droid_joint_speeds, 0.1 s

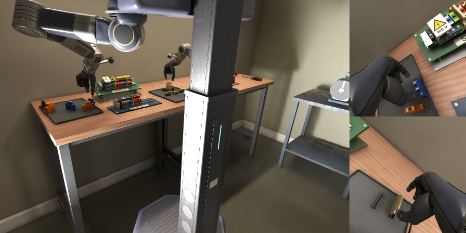R joints 67 53 -70 88 48 -66 5, 558 -355 911, 4 0 -100, 100 7 4, 33, tips 15 13 124, 16 79 125, 6 44 74, -10 40 66, -22 39 60. L joints 48 95 -116 104 44 -52 86, 528 207 911, 3 0 -100, -99 -10 -3, 22, tips 15 -21 124, 15 -73 126, 7 -43 74, -10 -40 66, -22 -39 59. Torso joints 592. Base. Camera -579 570 1235, 70 -60 -39, -65 -76 3

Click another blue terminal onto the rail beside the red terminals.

[0.00, -0.02, -0.01, -0.01, -0.02, 0.02, -0.01, 0.65, 0.000, 0.000, 0.000, 0.000, 0.000, 0.000, 0.000, 0.000, 0.000, 0.000, 0.000, 0.000, 0.000, 0.000, 0.000, -0.02, -0.09, -0.03, -0.07, -0.08, 0.02, 0.01, 0.77, 0.000, 0.000, 0.000, 0.000, 0.000, 0.000, 0.000, 0.000, 0.000, 0.000, 0.000, 0.000, 0.000, 0.000, 0.000, 0.012, 0.000, 0.000, 0.00]
